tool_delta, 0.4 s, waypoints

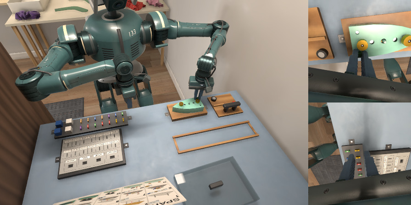R -113 591 527, -1 100 0, 35 1 -94, 23. L 223 674 642, 0 100 0, -99 0 10, 9. Base. Camera 743, 0 74 67, 100 0 0

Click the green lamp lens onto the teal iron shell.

R500500500 L500500499500500500510 B500500500
